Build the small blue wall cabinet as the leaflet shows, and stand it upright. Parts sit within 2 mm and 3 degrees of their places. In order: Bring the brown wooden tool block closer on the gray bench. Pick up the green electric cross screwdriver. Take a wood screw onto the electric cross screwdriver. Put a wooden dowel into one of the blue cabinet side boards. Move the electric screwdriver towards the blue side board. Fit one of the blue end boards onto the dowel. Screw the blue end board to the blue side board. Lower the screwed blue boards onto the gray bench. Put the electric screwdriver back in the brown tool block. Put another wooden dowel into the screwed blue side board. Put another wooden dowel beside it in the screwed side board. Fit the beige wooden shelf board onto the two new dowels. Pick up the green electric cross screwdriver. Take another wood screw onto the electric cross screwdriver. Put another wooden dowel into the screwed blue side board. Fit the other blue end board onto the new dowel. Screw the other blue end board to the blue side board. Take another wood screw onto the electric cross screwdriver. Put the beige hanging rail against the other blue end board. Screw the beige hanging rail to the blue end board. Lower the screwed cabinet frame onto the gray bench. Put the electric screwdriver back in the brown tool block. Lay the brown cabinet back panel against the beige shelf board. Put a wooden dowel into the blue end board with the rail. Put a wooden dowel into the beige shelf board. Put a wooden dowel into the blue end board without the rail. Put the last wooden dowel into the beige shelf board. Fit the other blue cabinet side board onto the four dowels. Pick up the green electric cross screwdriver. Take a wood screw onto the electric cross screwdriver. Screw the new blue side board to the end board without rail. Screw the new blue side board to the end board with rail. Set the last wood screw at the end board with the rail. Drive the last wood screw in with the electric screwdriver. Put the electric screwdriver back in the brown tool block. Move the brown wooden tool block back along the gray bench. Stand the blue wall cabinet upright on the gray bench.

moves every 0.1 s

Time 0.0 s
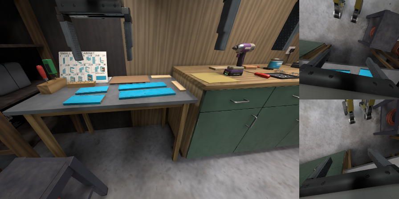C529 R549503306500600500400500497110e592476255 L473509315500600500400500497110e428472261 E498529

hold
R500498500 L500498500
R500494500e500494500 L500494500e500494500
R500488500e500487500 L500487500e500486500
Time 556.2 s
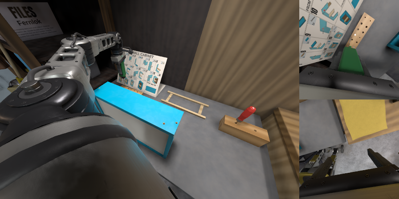C544 R614555219501600499582499443110e602523152 L449592416500600504477504403042e437532343 E550544

L500501500
hold
L500500500
L500500500
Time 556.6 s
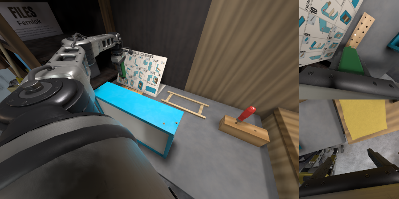C544 R614555219501600499582499443110e602523152 L449592416501600504477504403042e438532343 E550544

L500501500
hold
L500501500
hold
hold
L500499500
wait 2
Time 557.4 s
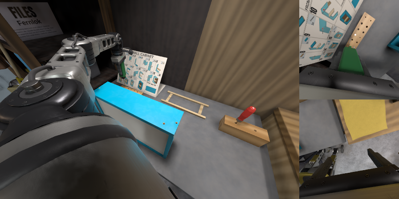C544 R614555219501600499582499443110e602523152 L449592416500600504477504403042e438532343 E550544

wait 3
L500498500
L500497500
hold
L500497500
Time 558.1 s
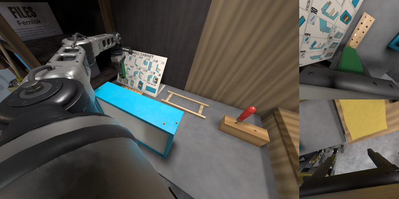C544 R614555219501600499582499443110e602523152 L449592416501600504477504403042e438532343 E550544

hold
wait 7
L500500499
hold
L499500499
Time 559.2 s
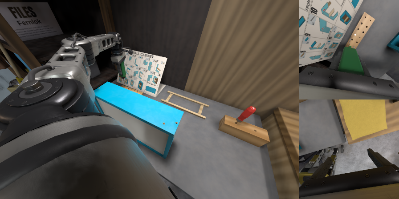C544 R614555219501600499582499443110e602523152 L449592416501600504477504403042e438532343 E550544

L499500500
L499501500
L500501500
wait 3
L500501500
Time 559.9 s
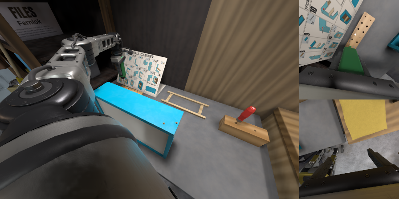C544 R614555219501600499582499443110e602523152 L449592416500600504477504403042e438532343 E550544

hold
hold
L500500500
hold
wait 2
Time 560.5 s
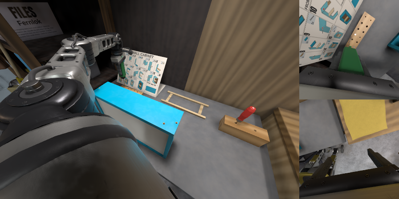C544 R614555219501600499582499443110e602523152 L449592416500600504477504403042e438532343 E550544

L500499500
hold
L500498500
L500497500
L501497500
hold
